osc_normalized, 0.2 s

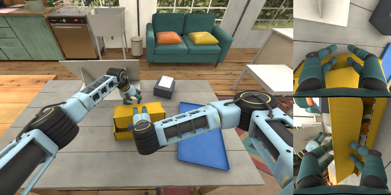R 460 -6 919, 77 4 -64, -64 -3 -77, 40, tips 19 -29 131, 19 28 131, -19 28 131, -19 -29 131. L 631 19 855, 18 -29 -94, 4 -95 31, 24, tips 19 20 131, 19 -20 131, -19 -20 131, -19 20 131. Base. Head -6 46. Camera 121 4 1394, 70 -8 -71, -10 -99 1

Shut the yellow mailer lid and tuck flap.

[-0.008, 0.000, -0.017, -0.001, -0.015, 0.001, 0.29, 0.000, 0.000, 0.000, 0.000, 0.000, 0.000, 0.000, 0.000, 0.000, 0.000, 0.000, 0.000, 0.000, 0.000, 0.000, 0.000, 0.000, 0.000, 0.56, 0.000, 0.000, 0.000, 0.000, 0.000, 0.000, 0.000, 0.000, 0.000, 0.000, 0.000, 0.000, 0.000, 0.000, 0.000, 0.000, 0.000]
